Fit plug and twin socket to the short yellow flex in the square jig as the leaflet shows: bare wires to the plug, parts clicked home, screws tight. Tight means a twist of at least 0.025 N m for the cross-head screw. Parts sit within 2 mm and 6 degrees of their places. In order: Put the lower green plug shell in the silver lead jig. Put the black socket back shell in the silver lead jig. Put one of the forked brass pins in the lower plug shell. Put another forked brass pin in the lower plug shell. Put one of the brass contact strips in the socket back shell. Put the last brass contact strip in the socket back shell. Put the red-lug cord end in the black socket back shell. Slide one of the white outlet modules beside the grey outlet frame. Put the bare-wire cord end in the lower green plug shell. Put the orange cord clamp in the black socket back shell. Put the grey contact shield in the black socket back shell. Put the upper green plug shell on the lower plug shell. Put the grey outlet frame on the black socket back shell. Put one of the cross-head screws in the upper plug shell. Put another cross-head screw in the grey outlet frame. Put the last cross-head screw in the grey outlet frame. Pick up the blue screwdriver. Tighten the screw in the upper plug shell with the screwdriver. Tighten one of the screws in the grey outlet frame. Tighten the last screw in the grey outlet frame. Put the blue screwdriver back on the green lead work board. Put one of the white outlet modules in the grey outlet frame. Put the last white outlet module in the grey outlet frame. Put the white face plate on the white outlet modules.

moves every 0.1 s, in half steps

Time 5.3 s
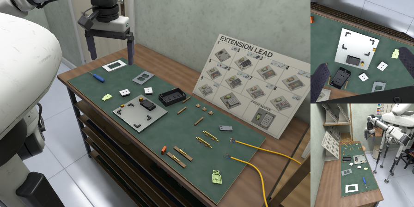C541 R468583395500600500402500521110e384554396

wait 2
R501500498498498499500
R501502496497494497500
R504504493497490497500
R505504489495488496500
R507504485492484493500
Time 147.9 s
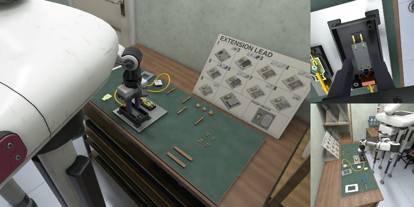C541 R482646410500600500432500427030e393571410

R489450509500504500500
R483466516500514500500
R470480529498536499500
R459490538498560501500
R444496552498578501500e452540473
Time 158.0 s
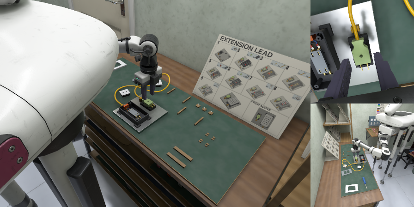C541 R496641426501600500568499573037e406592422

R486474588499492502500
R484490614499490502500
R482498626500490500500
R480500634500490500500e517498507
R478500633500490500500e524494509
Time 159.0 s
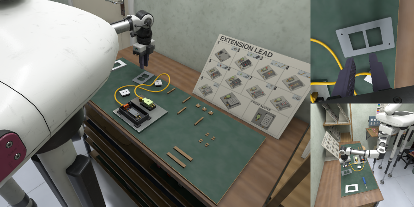C541 R487640482500600499556501583023e418591426

R497556516e503528503
R501548504e496524499
R502534501e498516499
R500520500e498510499
Re498504499
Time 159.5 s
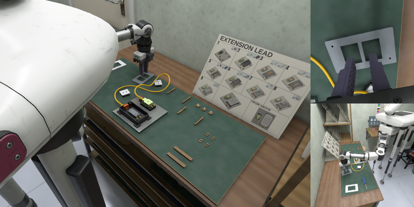C541 R487651484499600500556501583023e418596427

hold
hold
hold
hold
R498516501
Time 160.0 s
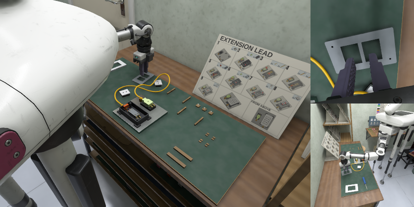C541 R487651484499600500556500583023e418596427

R497532503501502498500
R497540503
R498532501
R498520499
R500508500
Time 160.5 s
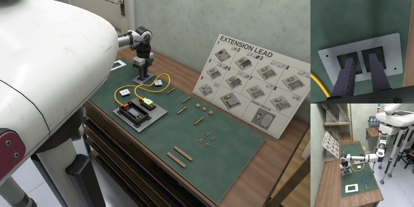C541 R486658484500600500556500583023e417601426

hold
hold
R500498500500500500478
hold
R500500500
hold
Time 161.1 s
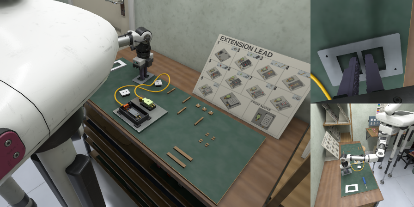C541 R487659484500600500556500583006e417601426

hold
hold
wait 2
R500484500
R500468500e501476502
R500448500
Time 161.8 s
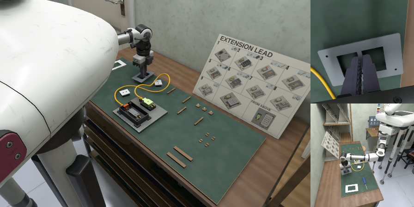C541 R487654484500600500556500583005e417599426

R501438498
R501432498
R499436496
R498448485500504500500e496470499
R498462472500510500500e483474493
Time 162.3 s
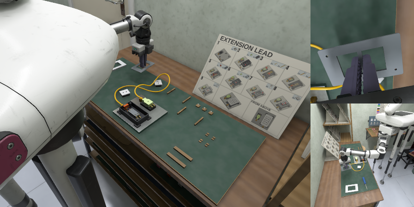C541 R486639482500600500558500581005e417591426

R496478453500530500500
R496490430498554501500
R494496404498572501500
R494500383498580501500e444508477
R491502372498584499500e445508475
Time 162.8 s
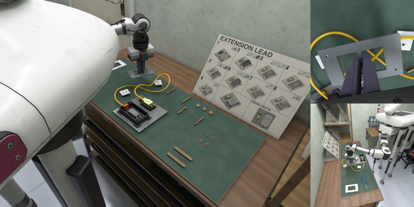C541 R485636459500600501592500539005e406591422

R492502370498586499500e449504474
R491502372496586501500e459498477
R493502372496586501500e463478476
R492500374498584501500e473478479
R492502381498580501500e479494485
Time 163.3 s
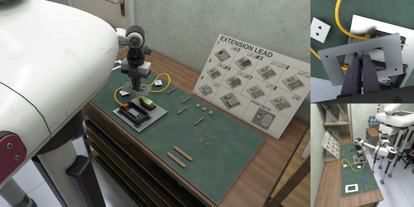C541 R483637427500600501594500465005e395588416

R494502402498570501500
R496504425496558501500
R497508449498542499500
R498516466498524499500
R499530477498510499500
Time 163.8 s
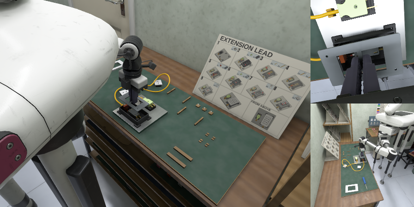C541 R482639411500600500573500432005e393592415

R501544484e500518500
R501542490
R499532496
R500516500
R500506500
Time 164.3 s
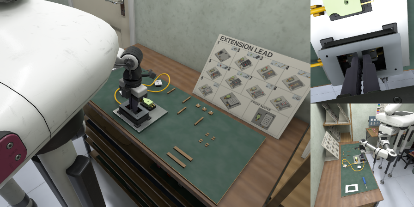C541 R482647409500600500573500432005e392596415

hold
hold
R500506500
R500512500
R498510499
hold
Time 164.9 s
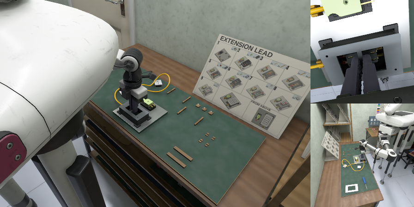C541 R482648409500600500573500432005e392597415

R500502500
hold
hold
R500502500
R500504500
hold
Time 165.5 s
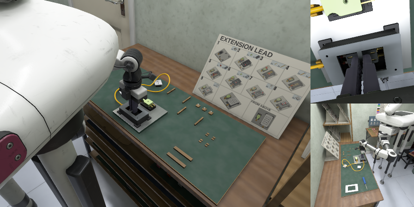C541 R482649409500600500573500432005e392597415

hold
hold
R500500500500502500511
hold
R500500500500500500500
hold
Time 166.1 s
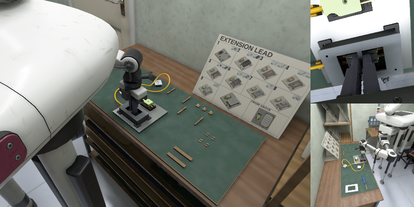C541 R482649409500600500573500431011e392597415

hold
hold
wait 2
R502486501
R506474502500500500497
R523472507
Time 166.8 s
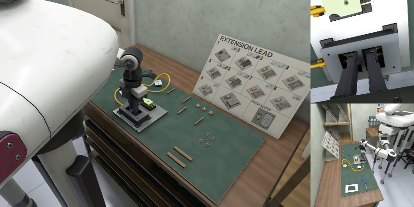C541 R482646409500600500573500432016e393596415

R548478515
R580488526e580482545
R603496533e604484550
R615500535e613488547
R619500536e614492539
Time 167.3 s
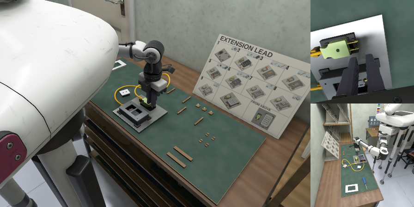C541 R503644416499600499573500432013e414592425

R621498537502500499500e618490530
R621498537
R621500537
R620500539
R614500537e611496498
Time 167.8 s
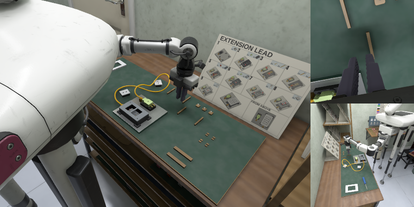C541 R534643425499600500573500432013e445591430

R605502532e598496492
R584514526e578504490
R559526520e555512492
R530530511
R511526505
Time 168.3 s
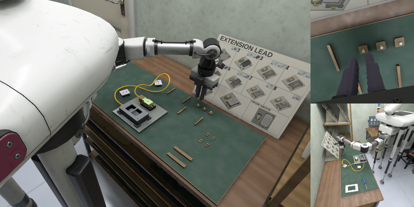C541 R553648431499600500573501432013e463593428

R501516502
hold
hold
hold
R501514498
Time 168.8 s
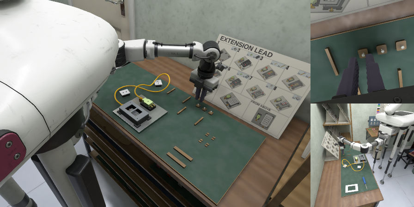C541 R553650431500600500573500432013e463594428

R499528496
R499534496
R500528500
R500516500
hold
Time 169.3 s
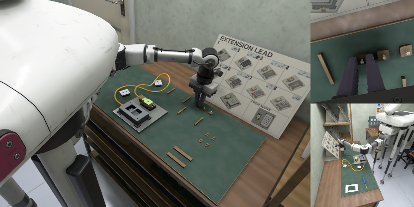C541 R553656430500600500573500432013e463597428

hold
hold
R500500500500500500487
hold
hold
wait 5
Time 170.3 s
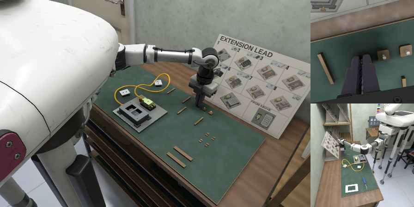C541 R553656430500600500573500432005e463598428

R500484500
R500466500e498476499
R498446499
R492438500
R470444497
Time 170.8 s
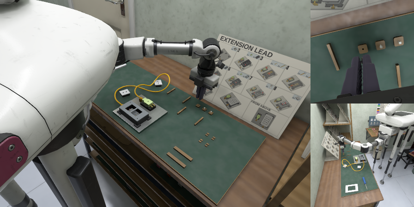C541 R552645430500600500573500432005e462592428

R439458494
R404478492e405490511
R380492489e379494507
R369500485e373498499
R367502484498498501500e369506489
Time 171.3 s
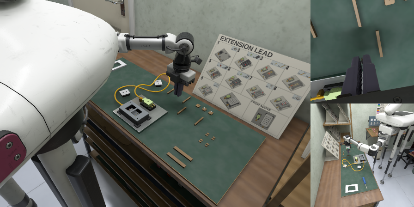C541 R524641427501600501573500432005e438590430

R369502485e372506480
R374504487e379506471
R393508488e397506469
R417514489
R454520494
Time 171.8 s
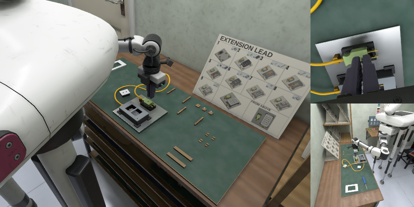C541 R498642425500600500573500432005e409592423

R480524498
R496516501
hold
hold
R500506500
R500510500
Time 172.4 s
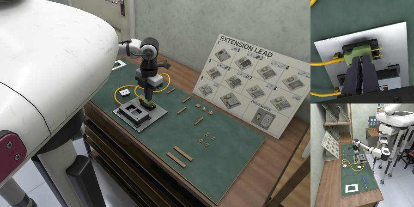C541 R496645425500600500573500432005e407594422

R500510500
R500508500
hold
hold
hold
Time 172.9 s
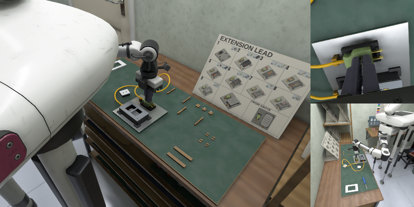C541 R496647425500600500573500432005e407595422

R499504502
R499508502
R500508500
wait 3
R500500500500500500510
R500500500500500500508
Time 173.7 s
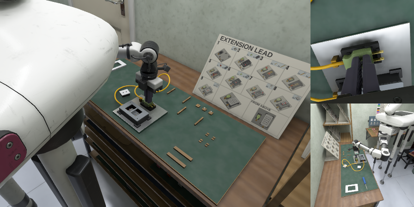C541 R496648425500600500573500432005e406596423

hold
hold
hold
hold
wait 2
R500486500
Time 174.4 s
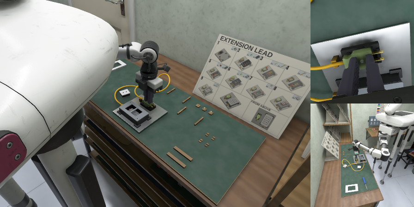C541 R496648425500600500573500432013e406596423

R506474500
R529474501
R556484500e558484522
R587492502e585488530
R610496502e610492531
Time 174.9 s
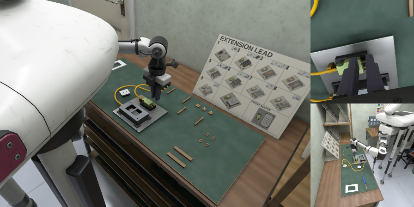C541 R507644425500600500573500432013e417592426

R623500502e622496527
R627502501e626494518
R627498501e623490508
R627498501
R621500499
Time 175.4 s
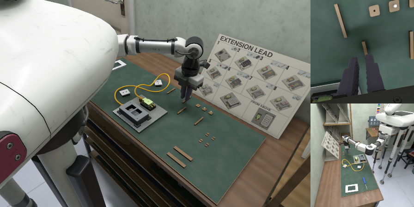C541 R539643425499600499574500432013e450591430

R613502501
R587512502e580502485
R562524502
R533530502
R513528500
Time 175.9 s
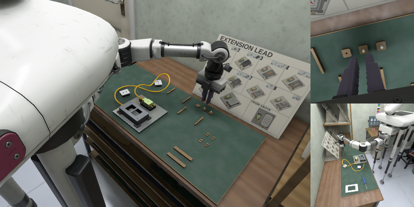C541 R559648425499600500573500432013e469593426

R502514501
R500504500
hold
hold
R500514500501502498500
R498528499
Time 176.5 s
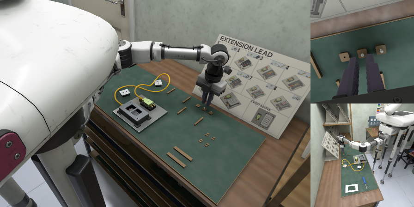C541 R559650425500600500573500432013e469594427

R499534498
R501528498
R500516500
R500506500
hold
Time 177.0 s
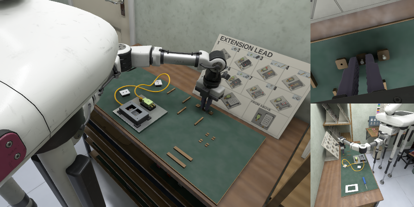C541 R559656424500600500573500432013e469598427

R500500500
R500500500500500500488
hold
hold
hold
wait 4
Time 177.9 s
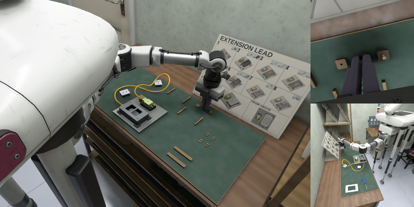C541 R559656424500600500573500432005e469598427

R500484500
R500468500
R498450499e498464499
R494442500e494464500
R473442500e475470505
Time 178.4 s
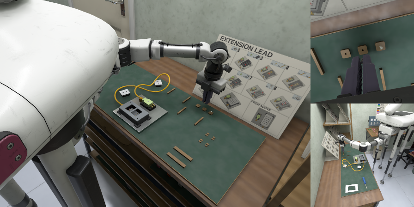C541 R558645424501600500573500431005e468592427

R446454498e453480511
R411476498e416490516
R384492496499500502500e391496515
R371500496e374502510
R368502493e370502500
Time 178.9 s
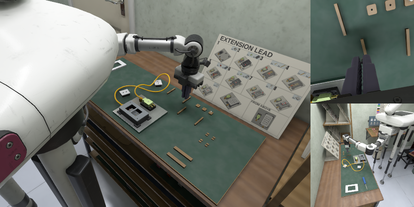C541 R532641424501600501573500431005e446590430

R368502493e373502491
R368502495
R370500496
R370502494e372508461
R373502493e373508451
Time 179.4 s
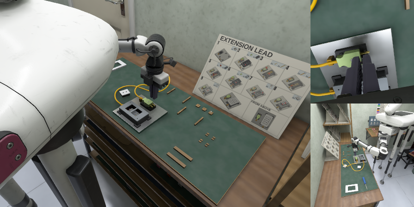C541 R499641422501600501573500431005e412592425

R376502494e380510442
R395502495e402510443
R420506496e425512452
R452514498e459512471
R477518499
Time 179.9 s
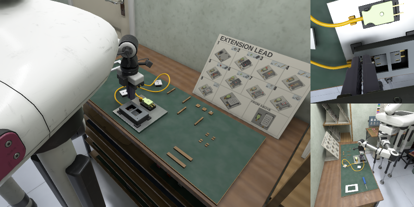C541 R478643422501600501573500431005e389594412

R492518500
hold
hold
hold
R500506500
R500512500500502500500
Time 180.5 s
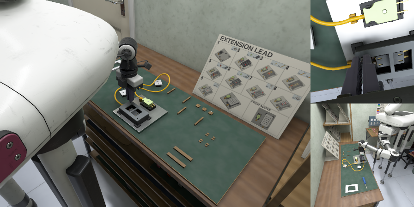C541 R477644422500600501573500432005e388596412

R500512500
hold
hold
hold
R500502500
R500504500
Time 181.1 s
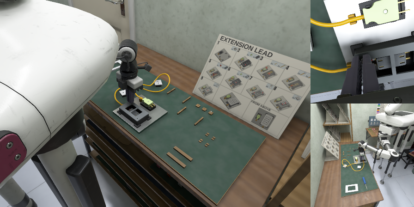C541 R477646422500600500572500431005e388597412

R500504500
hold
hold
R500504500
R500508500
hold
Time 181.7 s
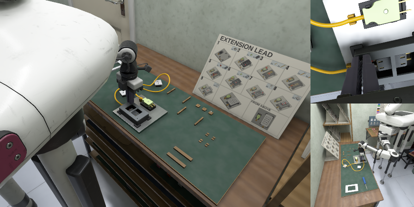C541 R477647422500600500572500431005e388598412

hold
hold
R500500500500500500510
R500500500500500500508
hold
hold
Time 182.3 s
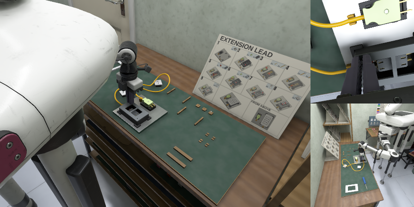C541 R477648422501600501572500431011e388598411

hold
hold
hold
hold
R504486501
R513474500
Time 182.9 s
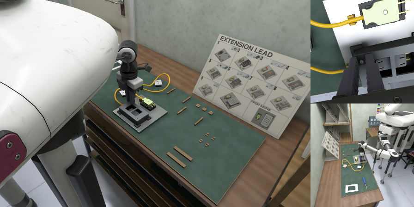C541 R478646422501600500572500431013e388597412

R540476500
R574488497e571480547
R607498497
R626500497
R637500496e640490555
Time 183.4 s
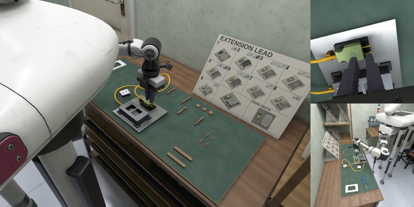C541 R502644421500600500572500431013e409594423

R639500496e642488543
R639498496e641490531
R639498496e637492519
R639500496e640496507
R639500496e639498496
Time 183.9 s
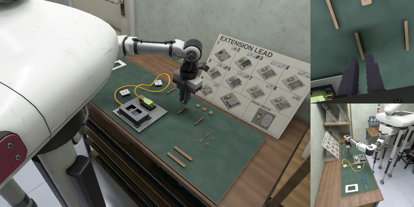C541 R537643419499600500572500431013e445591430

R637500498e634500486
R628502497e626500478
R605510499e599502476
R578520499
R544528501
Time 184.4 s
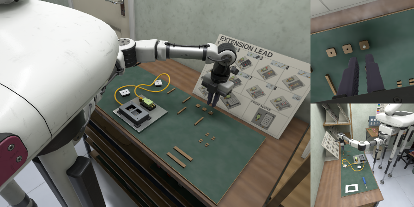C541 R564646418499600500572500431013e474592425

R518530501
R504520501
hold
R499500502
hold
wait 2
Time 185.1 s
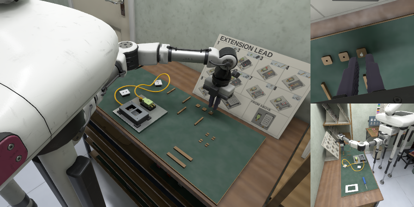C541 R566650418500600500572500431013e476594424

R499514502500498500500
R498528501
R498534501500498500500
R500528500
R500516500
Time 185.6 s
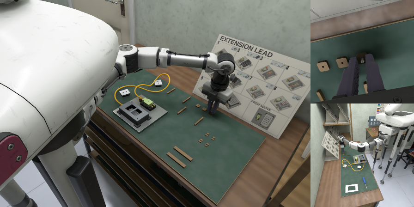C541 R565656419500600500573500432013e475598425

hold
R500500500
hold
R500500500500500500488
R500500500
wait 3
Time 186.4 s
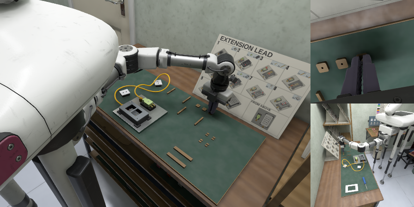C541 R565656419500600500573500432005e475598425

hold
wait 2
R500484500e502486499
R500468500
R500448500
R494442498
